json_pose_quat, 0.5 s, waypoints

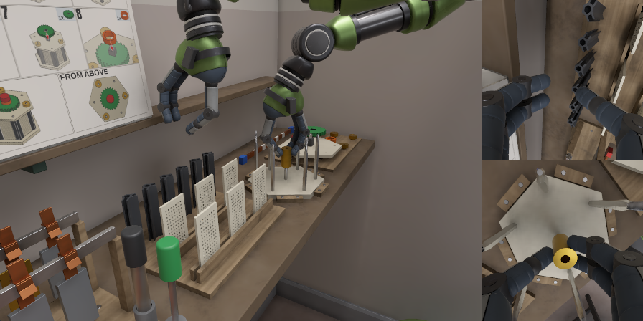R 481 124 89, 0 -14 -99, -58 -80 12, 14, tips 0 -17 145, 12 13 146, -12 15 147. L 560 365 202, 39 12 -91, -91 -8 -40, 26, tips 0 23 146, 12 -21 146, -12 -21 146. Base. Camera 134 777 351, 55 -75 -36, -81 -58 -3
{"right": {"position": [0.481, 0.124, 0.089], "rotation": [0.069, 0.950, -0.305, 0.023], "gripper": 0.014, "thumb": [0.000, -0.017, 0.145], "index": [0.012, 0.013, 0.146], "middle": [-0.012, 0.015, 0.147]}, "left": {"position": [0.560, 0.365, 0.202], "rotation": [0.181, -0.726, 0.654, -0.107], "gripper": 0.026, "thumb": [0.000, 0.023, 0.146], "index": [0.012, -0.021, 0.146], "middle": [-0.012, -0.021, 0.146]}, "base": [0.000, 0.000, 0.000]}

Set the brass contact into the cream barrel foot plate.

{"right": {"position": [0.482, 0.123, 0.086], "rotation": [0.059, 0.948, -0.313, 0.000], "gripper": 0.000, "thumb": [0.000, -0.008, 0.142], "index": [0.012, 0.008, 0.144], "middle": [-0.012, 0.006, 0.144]}, "left": {"gripper": 0.027, "thumb": [0.000, 0.022, 0.146], "index": [0.012, -0.021, 0.147], "middle": [-0.012, -0.021, 0.147]}}
